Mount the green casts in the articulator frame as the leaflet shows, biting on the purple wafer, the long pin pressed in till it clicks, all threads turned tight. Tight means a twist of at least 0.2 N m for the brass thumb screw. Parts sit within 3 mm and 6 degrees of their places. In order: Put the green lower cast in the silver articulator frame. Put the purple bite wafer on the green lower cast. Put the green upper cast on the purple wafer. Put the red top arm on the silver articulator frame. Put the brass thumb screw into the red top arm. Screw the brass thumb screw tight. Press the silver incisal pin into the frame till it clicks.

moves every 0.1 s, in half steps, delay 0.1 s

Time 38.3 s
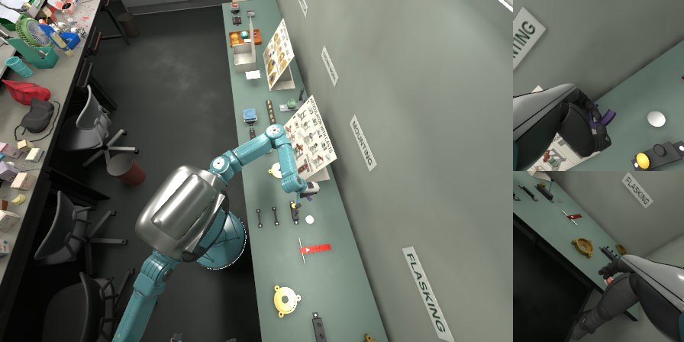C563 R460749202500600501599500516096t515488623i521606624m504606625e377737197 L555748352500600500406500465004t517470606i519446608m506455564e514714418

B468550534
B468550534
B470547533
B474541529
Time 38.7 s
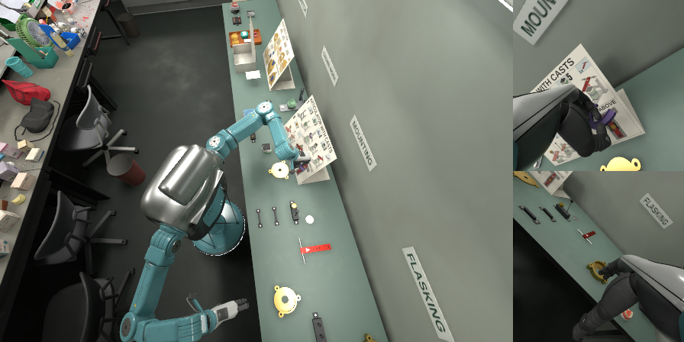C563 R470749235500600500597500526096t515488623i521606624m504606625e387737220 L548748394500600499410499456004t517470606i519446608m506455564e500714455

B480533523
B486522516
B493510508
B497506504
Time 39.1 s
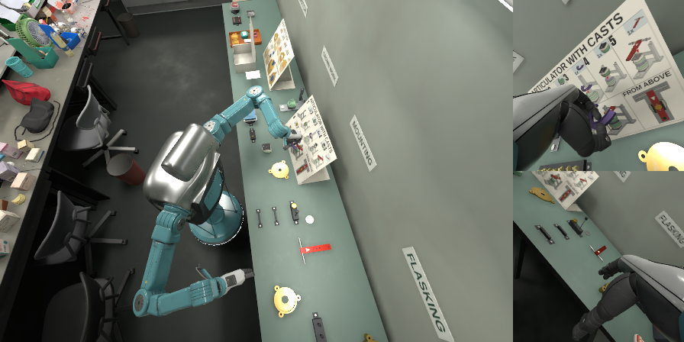C563 R474748255500600500595500532096t515488623i521606624m504606625e391737232 L541749419500600499413499450004t517470606i519446608m506455564e491714472

B496514508
B491527517
B486540525
B482549531
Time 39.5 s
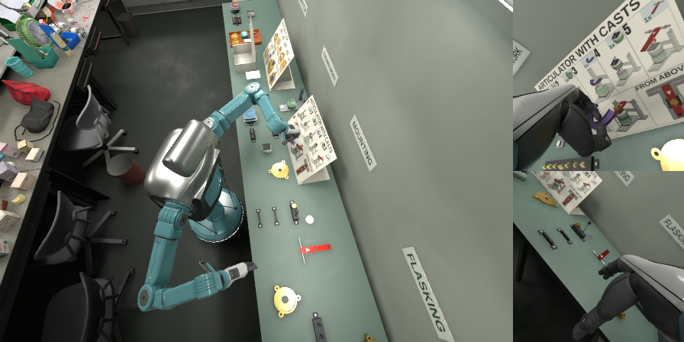C563 R477749265500600501593500536096t515488623i521606624m504606625e397737243 L539748431500600500415500447004t517470606i519446608m506455564e486714488

Lt500498500 B480554534
B480556535
B480554534
B482549531
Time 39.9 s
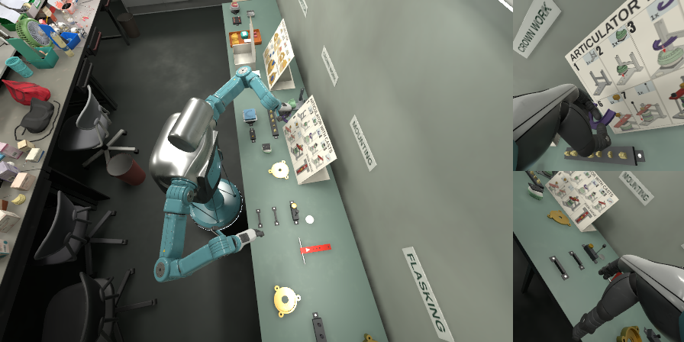C563 R485749300500600500589500545096t515488623i521606624m504606625e408737270 L529748472500600499421499438004t517470607i519446608m506455564e470714522

B485541526
B489530519
B494518512
hold
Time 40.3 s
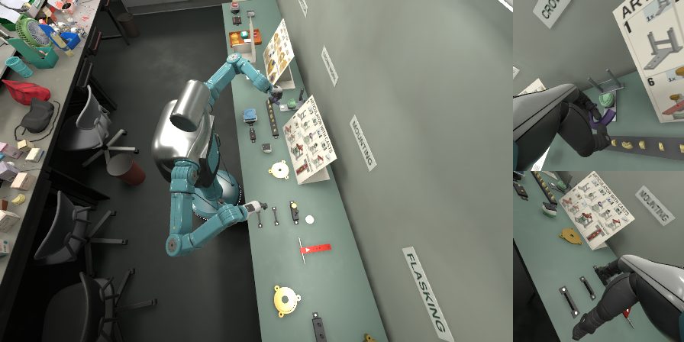C563 R488748325500600500586500552096t515488623i521606624m504606625e413737286 L520749499500600499426499433004t517469607i519446608m506455564e459714542

hold
hold
hold
hold
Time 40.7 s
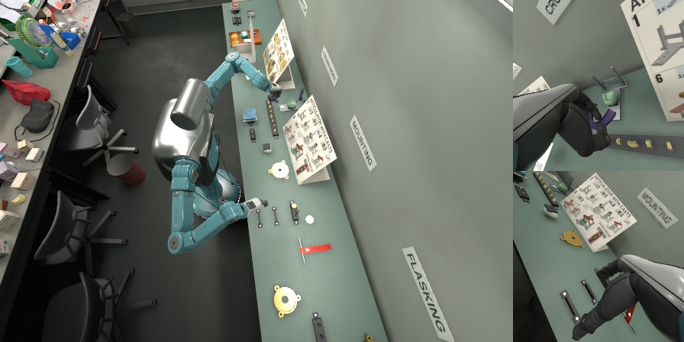C563 R489749325500600500586500552096t515488623i521606624m504606625e413737285 L520748499500600500426500432004t517469607i519446608m506455564e459714541

hold
hold
hold
hold
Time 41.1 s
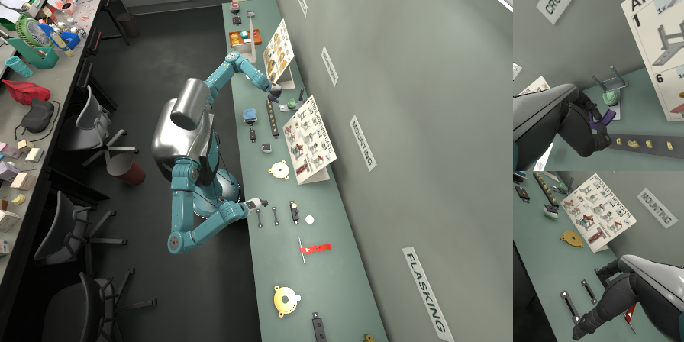C563 R489749325500600500586500552096t515488623i521606624m504606625e413737286 L519748500500600499426500432004t517469607i519446608m506455564e459714542

hold
hold
L504504504499496499500
L510512510497492497500
L526522522496486498500
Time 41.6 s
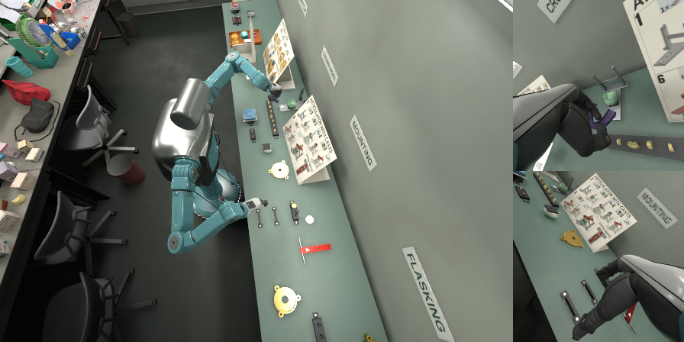C563 R489749325500600500586500552096t515488623i521606624m504606625e413737286 L520749501501600498428500430004t517469607i519446608m506455564e459715542

L545532532494482497500
L559542541494478494500
L566552545493474493500
L566558545493472490500
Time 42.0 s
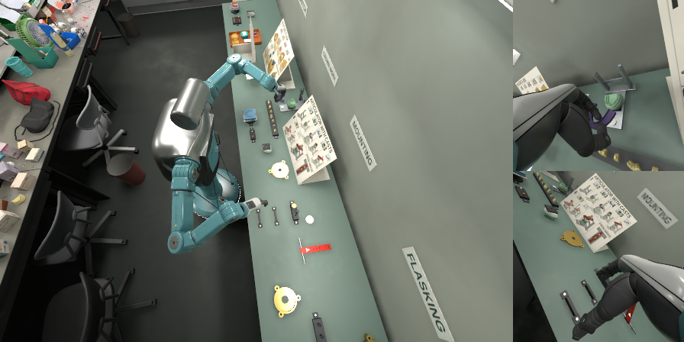C563 R489749325500600500586500552096t515488623i521606624m504606625e413737286 L532758508504600494440498420004t517469608i519446608m506455564e462718540

L563560542493472490500
L554558536495476491500
L546552531495480491500
L533540523497484491500e516510488
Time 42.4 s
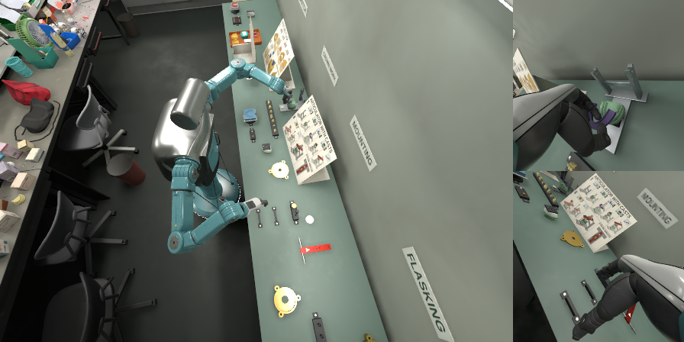C563 R489749325500600500586500552096t515488623i521606624m504606625e413737286 L544770516511599491456496411004t517469608i519446608m506455564e466723537

L522526515499488496500
L511512506500494497500
hold
hold
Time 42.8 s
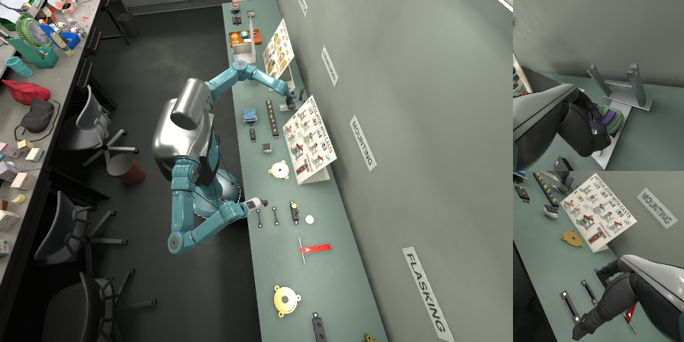C563 R489749325500600500586500552096t515488623i521606624m504606625e413737286 L547774518513599491460497408004t517469608i519446608m506455564e467724536

hold
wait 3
L501502501497500500500
L504502502494502503500
L506504503490504504500
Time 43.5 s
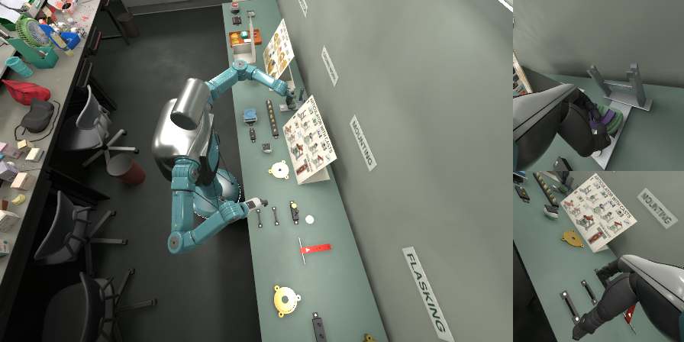C563 R489749325500600500586500552096t515488623i521606624m504606625e413737286 L548774518513599489460495408004t517469608i519446608m506455564e467724536

L507504502487504504500
L504506502491504503500
L503508500496502501500t500498498i501504498
L501510501
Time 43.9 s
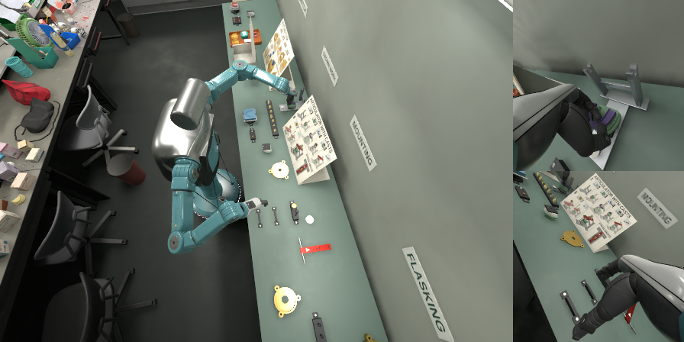C563 R489749325500600500586500552096t515488623i521606624m504606625e413737286 L549775518510598483458488410004t517469608i519446608m506455564e467725536

L500508500499500501500
L500506500
L500508500
L500500500
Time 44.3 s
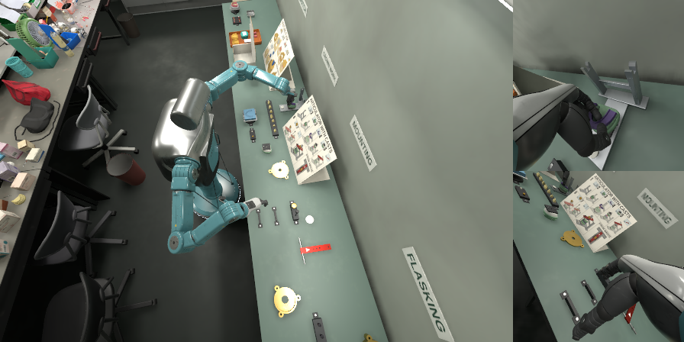C563 R489749325500600500586500552096t515488623i521606624m504606625e413737286 L549776518510598482458487410004t517469607i519446608m506455564e467725536

hold
hold
hold
hold
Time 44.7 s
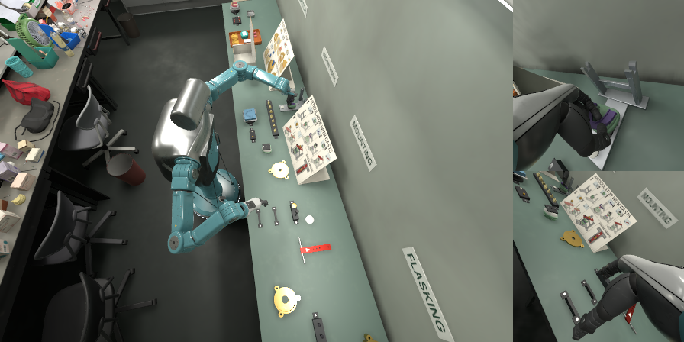C563 R489749325500600500586500552096t515488623i521606624m504606625e413737286 L549776518510598482458487410004t517469607i519446608m506455564e467725536

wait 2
L500498497
L500496497499500499500
hold
L500498500500498497500
L500500500499498496500
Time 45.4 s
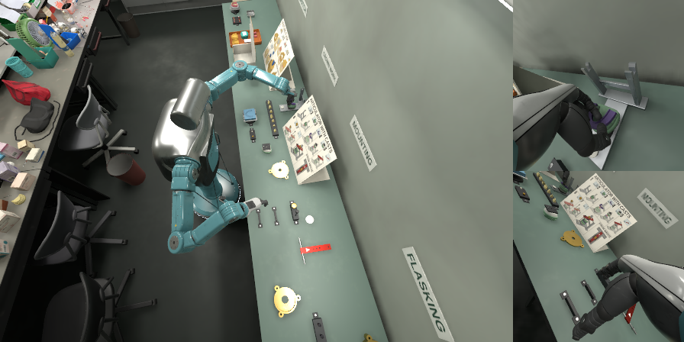C563 R489749325500600500586500552096t515488623i521606624m504606625e413737286 L549776518511598481458488410004t517469607i519446608m506455564e467725536

hold
L497500500499500499500
L499500499497500497500
hold
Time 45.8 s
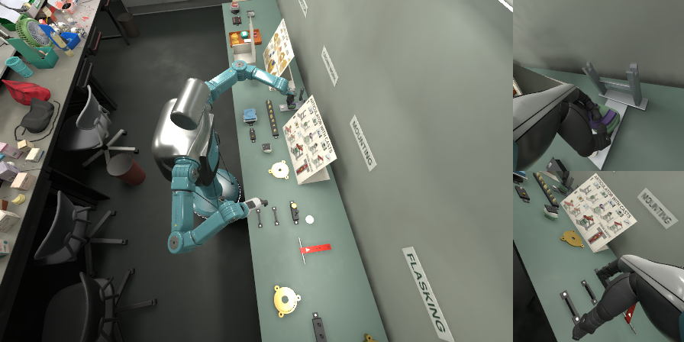C563 R489749325500600500586500552096t515488623i521606624m504606625e413737286 L549776518513597480458487410004t517469607i519446608m506455564e466725537

L500500500499500499500
L499500499500500497500
L499502499
L500504500
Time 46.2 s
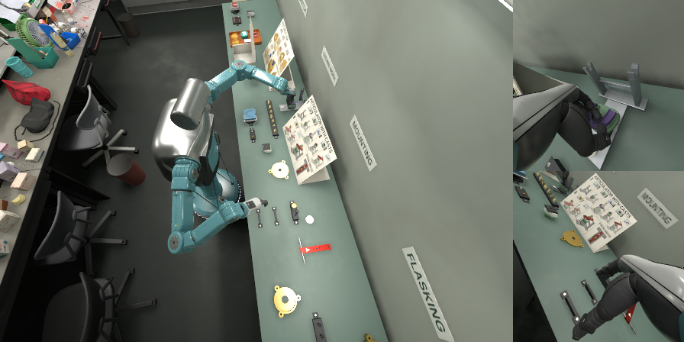C563 R489749325500600500586500552096t515488623i521606624m504606625e413737286 L548776518515597480458487410004t517469607i519446608m506455564e465725538

L500506500
L500508500
L500508500
hold
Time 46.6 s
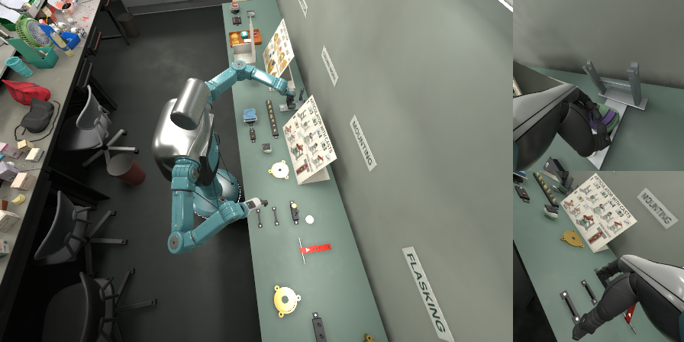C563 R489749325500600500586500552096t515488623i521606624m504606625e413737286 L549777518515597480458488410004t517469607i519446608m506455564e465726538

L500500500
hold
hold
hold
hold
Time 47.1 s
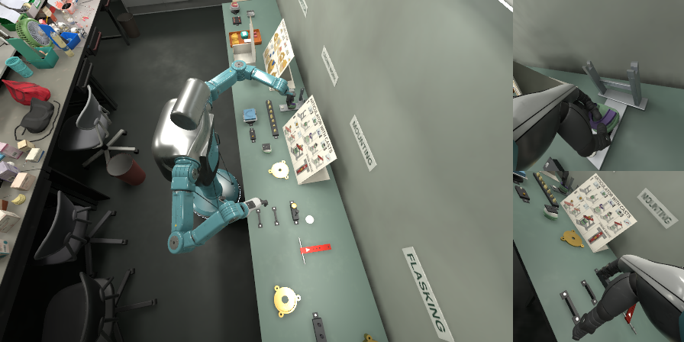C563 R489749325500600500586500552096t515488623i521606624m504606625e413737286 L549776518515597480458488410004t517469607i519446608m506455564e465726538

hold
Li500502499
Lt500500499i500501500
L500500500t500501500i500499500
Lt500502500i500498500
Lt500503501i500497500
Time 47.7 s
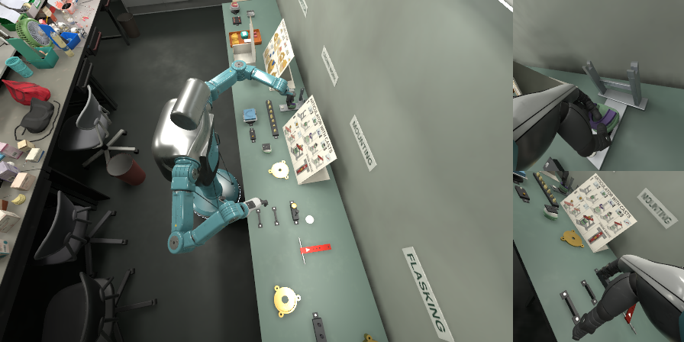C563 R489749325500600500586500552096t515488623i521606624m504606625e413737286 L548776518515597480458487410005t517470607i519446608m506455564e465726538

Lt500503500i500497500
Lt500507501i499489500m500501503
L500500500t499508499i497481499m500501506
Li497480498m500501507
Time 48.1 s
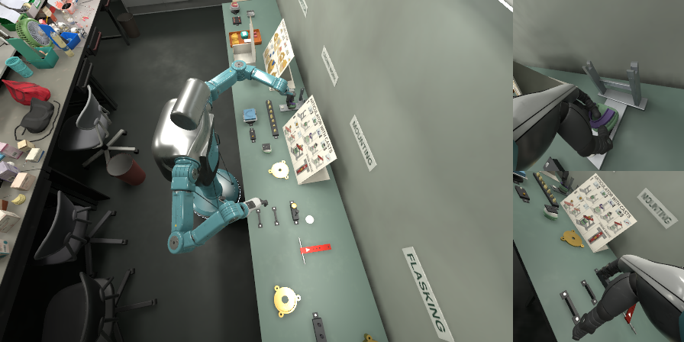C563 R489749325500600500586500552096t515488623i521606624m504606625e413737286 L548776518515597480458487410016t517477608i518436608m506456567e465726538

Lt499501499i497485498m500500506
Lt500498500i498492499m500500504
Li499497500m500500503
Li499500501
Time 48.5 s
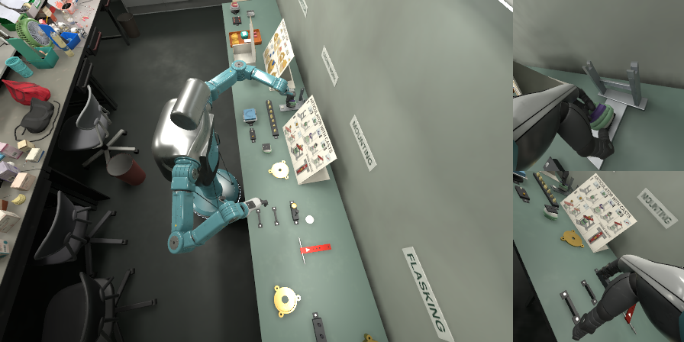C563 R489749325500600500586500552096t515488623i521606624m504606625e413737286 L548776518515597480458487410024t516478607i516421606m506457573e465726538

Li499503501
Li500504501
Li500505500
Lt500500499i500505500
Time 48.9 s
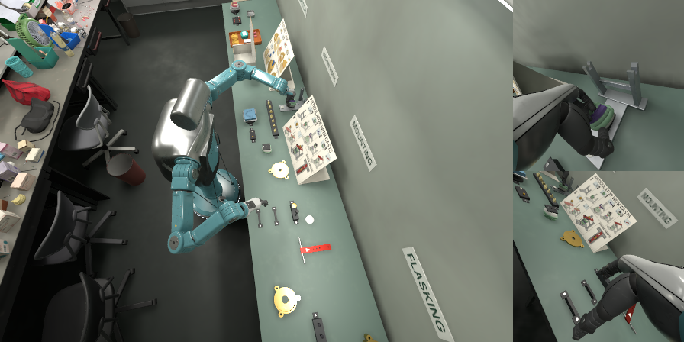C563 R489749325500600500586500552096t515488623i521606624m504606625e413737286 L549776518515597480458488410021t516477607i516426607m506457574e465726538

Li500504500
Li500503501
Li499502501
hold
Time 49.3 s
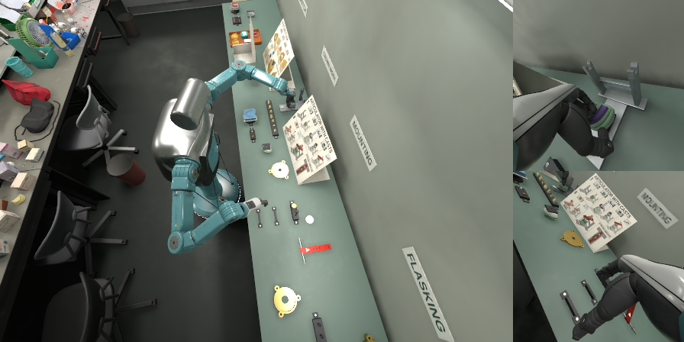C563 R489749325500600500586500552096t515488623i521606624m504606625e413737286 L549776518515597480458488410020t516477606i517429608m506457574e465726538

hold
hold
L500500497
L502500496
L502500493
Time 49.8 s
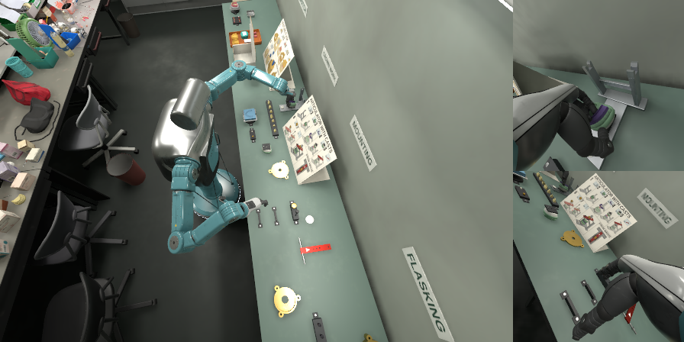C563 R489749325500600500586500552096t515488623i521606624m504606625e413737286 L549776517515597480458487410019t516477606i517430608m506457574e465726537

L500500494
L500500494i499499499
L502500493
L502500493
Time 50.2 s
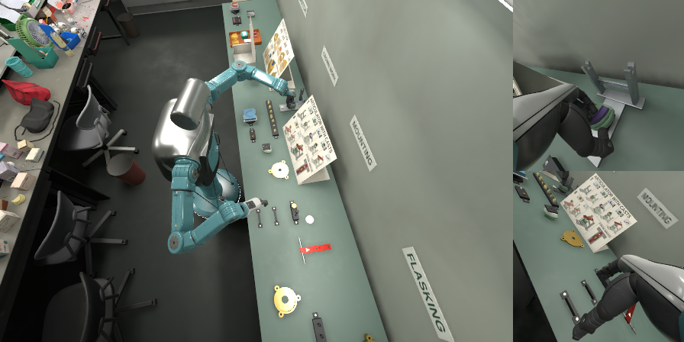C563 R489749325500600500586500552096t515488623i521606624m504606625e413737286 L549776516515597480458487410019t516477606i517430608m506457574e466726537

L502500496
L502500496
L500500494
L500500494
